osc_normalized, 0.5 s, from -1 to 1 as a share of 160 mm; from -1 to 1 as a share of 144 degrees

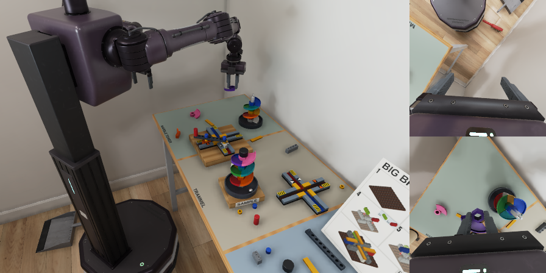R 619 -255 182, 0 0 -100, 28 -96 0, 28. L 460 220 131, 0 0 -100, 0 100 0, 110. Base. Camera -476 -886 797, 65 48 -59, 58 -81 -2

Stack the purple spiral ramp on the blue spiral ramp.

[0.027, -0.309, 0.108, -0.001, 0.002, -0.262, 0.59, 0.000, 0.000, 0.000, 0.000, 0.000, 0.000, -1.00, 0.000, 0.000, 0.000]
